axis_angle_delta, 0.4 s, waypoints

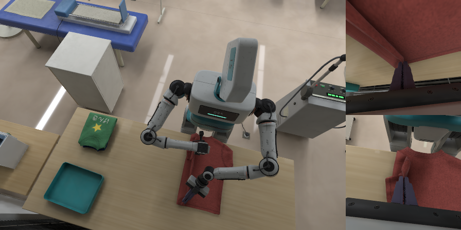R 232 -63 811, -30 -12 -95, -3 99 -11, 3. L 574 -52 808, 58 -33 -75, 37 92 -12, 3. Base. Camera 680 -133 2100, -45 -9 -89, -25 97 2

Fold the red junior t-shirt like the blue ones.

right position: 0.1 0.4 0.2; rotation: -0.47 0.87 -0.11 0.3; gripper: 2.7
left position: 0.1 0.4 0.1; rotation: -0.73 0.32 -0.61 0.1; gripper: 2.1
base: 0.0 0.0 0.0
